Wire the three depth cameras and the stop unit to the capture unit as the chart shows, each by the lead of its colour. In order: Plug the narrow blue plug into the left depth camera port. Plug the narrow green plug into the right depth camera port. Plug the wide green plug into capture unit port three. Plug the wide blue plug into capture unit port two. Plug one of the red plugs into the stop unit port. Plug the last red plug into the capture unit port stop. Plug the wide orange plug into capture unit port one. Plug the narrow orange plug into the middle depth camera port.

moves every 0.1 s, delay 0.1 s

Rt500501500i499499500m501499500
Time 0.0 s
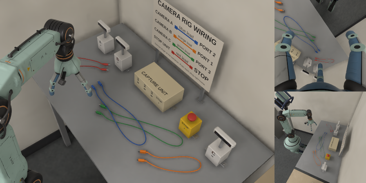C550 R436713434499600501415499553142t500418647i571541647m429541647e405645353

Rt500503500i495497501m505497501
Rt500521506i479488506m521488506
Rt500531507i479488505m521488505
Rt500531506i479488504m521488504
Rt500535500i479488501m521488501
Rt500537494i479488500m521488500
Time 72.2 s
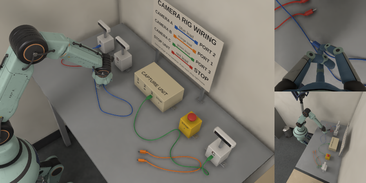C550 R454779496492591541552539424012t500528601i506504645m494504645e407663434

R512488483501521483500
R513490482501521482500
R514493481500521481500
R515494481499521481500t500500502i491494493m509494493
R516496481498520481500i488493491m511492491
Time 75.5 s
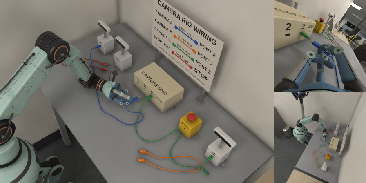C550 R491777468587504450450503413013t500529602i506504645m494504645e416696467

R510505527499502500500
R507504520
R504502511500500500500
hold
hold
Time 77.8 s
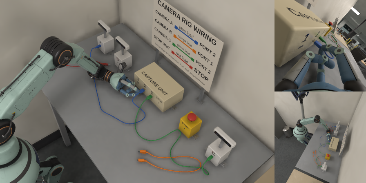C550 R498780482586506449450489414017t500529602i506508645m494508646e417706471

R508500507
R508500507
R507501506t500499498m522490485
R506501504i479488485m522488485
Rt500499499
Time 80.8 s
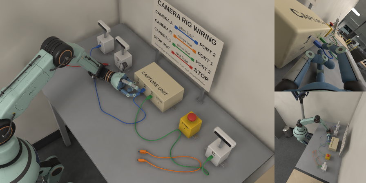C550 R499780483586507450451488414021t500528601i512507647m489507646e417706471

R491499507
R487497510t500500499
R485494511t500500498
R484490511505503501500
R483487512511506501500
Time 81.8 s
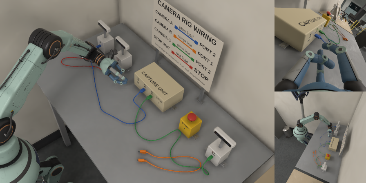C550 R482773496576528442437513423021t500528602i512507647m488507646e406697474

R473496524524513504500
R473497524524513503500t500500499
R473499524525513503500t500500498
R474500523525513503500
R474501524525512503500
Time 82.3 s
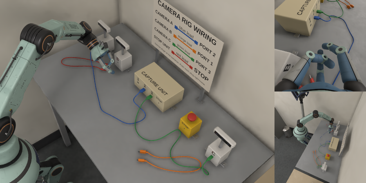C550 R466772509560559446420538454021t500528602i512507647m488507646e400691474

R475502523525512504500t500500501
R476503522525513504500
R478505521525513504500
R480506518524512504500t500500501
R484507515522511503500
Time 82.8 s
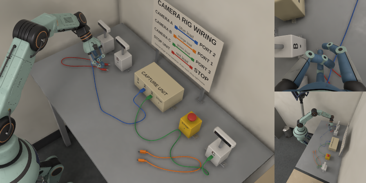C550 R452774523545583467411546495021t500528602i512507647m488507646e396684471

R489508511519509503500
R494509507515507502500t500500499
R498508504511505502500t500500498
R499505501
R500502500
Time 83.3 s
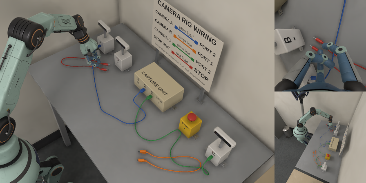C550 R446778529538592488411540524021t500528602i512507647m488507646e396678466

R500500500500500500500t500500501
R500500500
Rt500500502
hold
hold
R505504498500495500500
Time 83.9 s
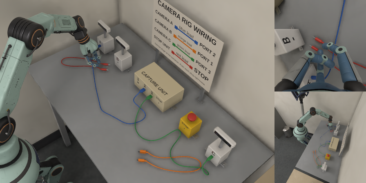C550 R446779529538592489411539525021t500528603i512507647m488507646e396678466

R509509496500490500500t500500499
R507513496500492500500t500500498
R503514498
R501513500500499500500
R501509500t500500501
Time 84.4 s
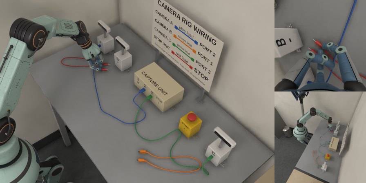C550 R449785528538592493409539516021t500528601i512507647m488507646e398678465

R500505500
hold
R500500500t500500501
hold
hold
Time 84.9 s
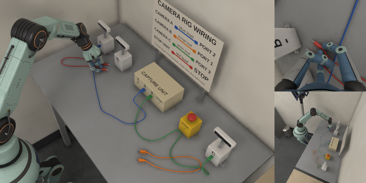C550 R449787528538592493409539515021t500528602i512507647m488507646e398679466

Rt500500499
Rt500500498
hold
Ri492495498m509494497
Rt500500501i489493495m511493495
Rm510494495
Ri489494493m510495494
Rt500500501i484494489m515495490
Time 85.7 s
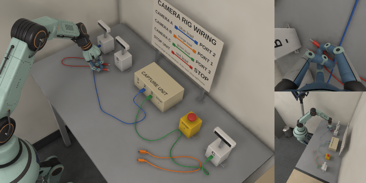C550 R449786528538592493409539515012t500528602i507502645m493502645e398679466

Ri481495487m519495487
Rt500500499i479497487m521497487
Rt500500498i478500487m522500487
Ri477502486m523502486
hold
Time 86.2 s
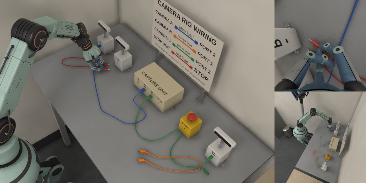C550 R449786528538592493409539515011t500528601i507500644m494500644e398679466

hold
hold
R503495492500499500500
R507489483499498499500
R513484472496496499500
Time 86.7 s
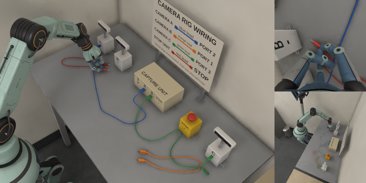C550 R450785526539592493409539514012t500528600i507504645m494503644e398678465

R517483464494494499500
R520485459493493499500
R522487456493493498500
R524488454492493498500
R524489454492493498500
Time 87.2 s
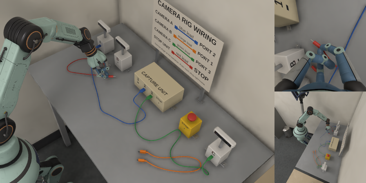C550 R460777504542590488410543499012t500528600i507504645m494503644e399669453

R525491454492492498500
R524493454492492498500
R525493454493493498500
R525493454493493498500
R526495454492493498500
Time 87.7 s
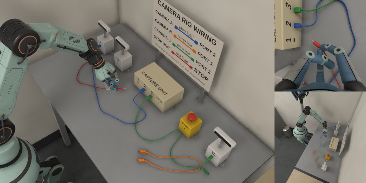C550 R474772478547586483413544480012t500528600i507504645m494503644e400662441

R526496455492493498500
R527496455492492498500
R527496455493492498500
R527497455493492498500
R528498456492492498500
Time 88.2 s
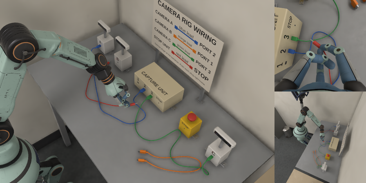C550 R489770453553582479418543461012t500528600i507504645m494503644e403659432

R529499456492492497500
R530500456492492497500
R530501457492492498500
R532502457492492498500
R533504460492492497500
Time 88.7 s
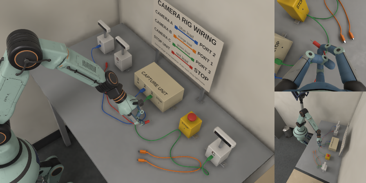C550 R505770428559577476427538443012t500528600i507504645m494503644e409660425

R535506463492491497500
R535508468492491497500
R532509476493492498500
R528510486495495498500
R522509495497497498500
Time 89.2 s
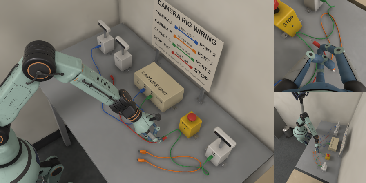C550 R524774411565572475439531427012t500528600i507504645m494504644e420667419

R513506499
hold
hold
hold
hold
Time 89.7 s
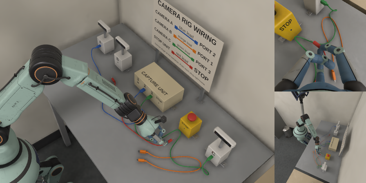C550 R528776410567570475440531426012t500528600i507504645m494504644e425671419

hold
hold
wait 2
R507500508501499499500
R515501516
R519502520501499498500
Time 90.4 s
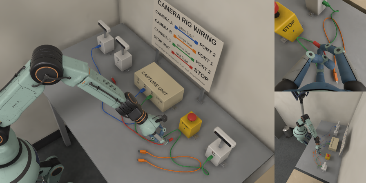C550 R530776412568570476441532426012t500528600i507504645m494504644e425672419

R520502521501498498500
R517501518501498498500
R513500513
R507500508
hold
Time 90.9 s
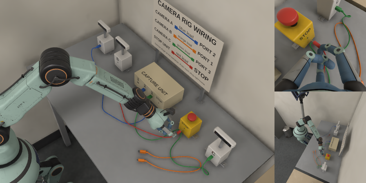C550 R539777422570568479443534425012t500528601i507504645m494504644e430678423

hold
R500500499501500500500
hold
hold
hold
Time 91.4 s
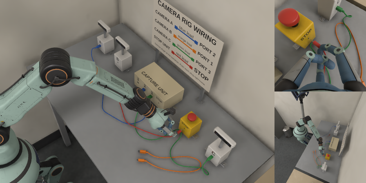C550 R539777422570569479443535425012t500528600i507504645m494504644e430678423

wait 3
R502500501499500501500
R503501502498500502500
R503502503
R502501502
R502499502
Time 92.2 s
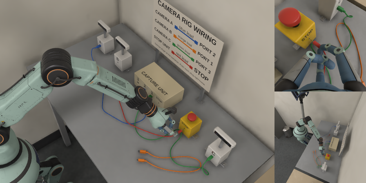C550 R540778422568569478443532425012t500528600i507504645m494504644e431679423

R503499502
R503500502
R503500502
R503499503
R504499503
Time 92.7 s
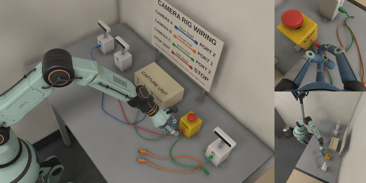C550 R541778423568569478443532425013t500528600i507504645m494504644e432680424

R505500504
R507500506i490491493m510491493
R508499506i489489492m513487490
R508499507
R509499508i488491492
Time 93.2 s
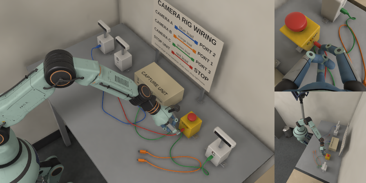C550 R543777425568570478442532425015t500528600i507506645m494506645e433682425

R510499509i488490492
R509500508t500500501
hold
hold
hold
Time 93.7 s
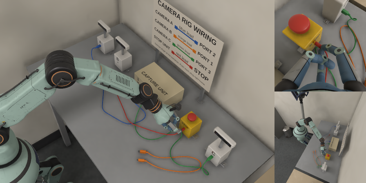C550 R544777426568570477442531425016t500528601i507507646m493507646e434683425

hold
hold
hold
R503501502
R500502498
R498502496
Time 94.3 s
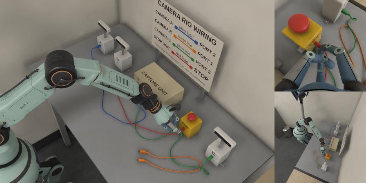C550 R544777426568570477442532425014t500528601i507505645m493505645e434683425

R497502496
R498501497t500500501
R499500499m513494491
Ri489497494m513494491
Ri489496493m513493491
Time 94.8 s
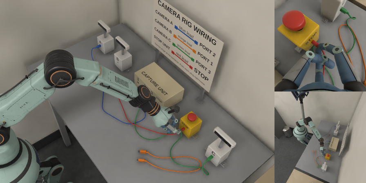C550 R543778424568569478443532425013t500528602i507498644m493497644e433681424

Rt500500499
Rt500500498i489496494m514493491
Ri507504502m496502501
Ri512508503m488507503
Rt500500501m489507503
Ri509507503m488509503
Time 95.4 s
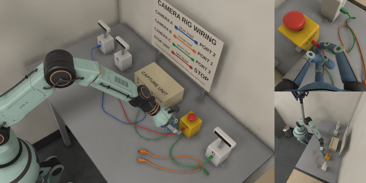C550 R543778424569569478443532425020t500528600i513500645m488499645e433681424

Rt500500502i499504501m499505502
Ri495502500m504503500
Ri494501500m506501500
Ri496501500m505501500
hold
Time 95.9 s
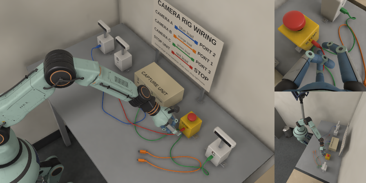C550 R543778424569569478443532425023t500528602i514506647m486506647e433681424

hold
R497495502
R493490503
R490485505
R488482507500499500500
R483480510501496500500
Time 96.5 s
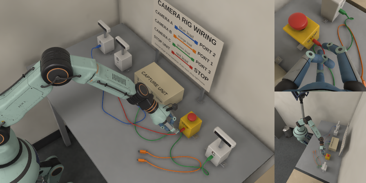C550 R540774426569569478443533425021t500528603i512507647m488507647e430678424

R478480514503491499500
R470483523506486500500
R461488532507481503500
R458494537507480505500
R458498539508480506500
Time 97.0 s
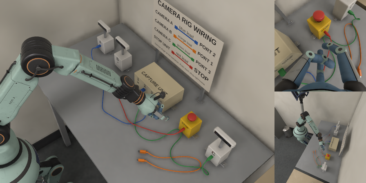C550 R526764437571570498460538417021t500528603i512507647m488507647e416665423

R458501540508480507500t500500499
R458504540507480509500
R459506540506480511500
R459507540505481512500t500500501
R460507541503480512500t500500501
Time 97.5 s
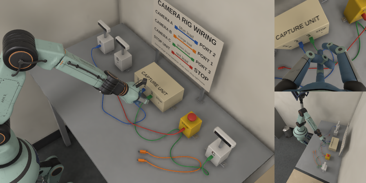C550 R503764460555577531486546412021t500528602i512507647m488507647e406658422

R460508542502479513500
R461509543501479514500
R462510544499479514500
R464511542497479514500
R467512540495479513500t500500499
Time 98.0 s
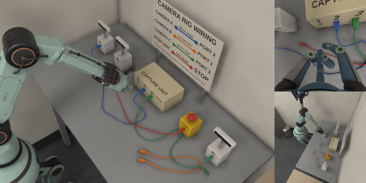C550 R480769484521585547508547412021t500528603i512507647m488507647e406660427

R473511534494481511500
R478511528493484509500
R484511522494488506500
R490510515496492504500t500500501
R495506508498496503500
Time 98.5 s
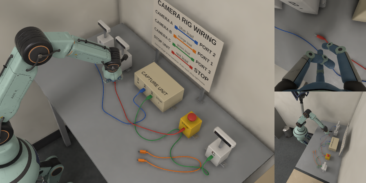C550 R466775501491592539528540413021t500528602i512507647m488507647e412667437

hold
hold
Rt500500499
hold
hold
R505504503500494500500
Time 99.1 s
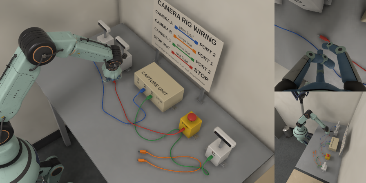C550 R464777503487592537530539413021t500528602i512507647m488507647e414669439

R510508505500489500500
R510512505500489500500t500500501
R507514504500491500500
R504514502500495500500
R502513501
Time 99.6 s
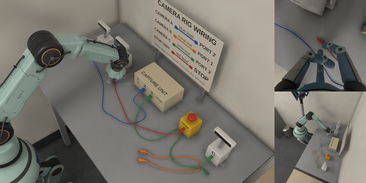C550 R468781505482592534543539419021t500529602i512507647m488507647e419676442

R501511500
R500508500
R500505500t500500499
hold
hold
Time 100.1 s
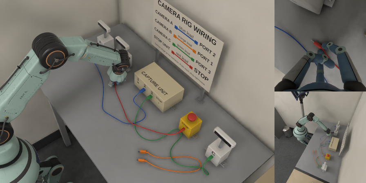C550 R468786505481592534544539419021t500528602i512507647m488507647e422679443

Rm500500499
Rt500500501i499500500m500501499
hold
Ri499500499
Rm500500501
Rt500500499i491495496m509494497
Rt500500498i490494495m511493495
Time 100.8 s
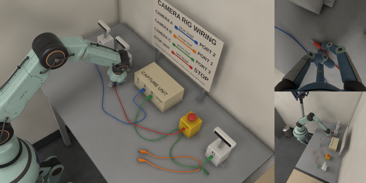C550 R468786505481592534544539419020t500528603i511506646m488507646e422679443

hold
Ri488494494m513494493
Rt500500501i484494491m517493489
Ri482495490m519495488
Ri479497487m521497487
